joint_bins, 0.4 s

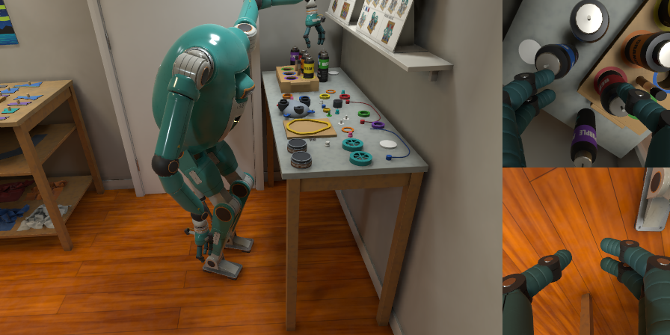R joints 8 35 -61 64 4 -28 -25, 41 -310 314, -1 -1 -100, -1 100 -1, 30, tips 0 -24 145, 12 23 147, -12 23 147. L joints 99 129 -84 83 116 -85 31, 319 663 1010, 14 -5 -99, -59 -81 -4, 65, tips 0 41 146, 12 -41 147, -12 -41 146. Torso joints 412. Base. Camera 643 -1324 1435, -29 81 -51, 95 32 -4

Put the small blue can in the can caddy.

128 128 128 128 128 128 128 59 128 128 128 128 128 128 128 128 128 121 110 96 86 151 150 123 132 128 128 128 128 128 128 128 128 128 128 128 128 128
